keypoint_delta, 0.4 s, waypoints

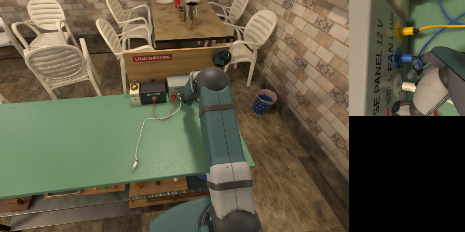R 38 722 790, -55 43 71, 63 78 2, 15, tips 17 26 106, 18 68 107, 7 43 67. Base. Head -15 49. Camera 769, 0 75 66, 100 0 0

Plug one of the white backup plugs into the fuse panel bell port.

R505492491498497500504504500t500499500i499500500m499500510 B500500500
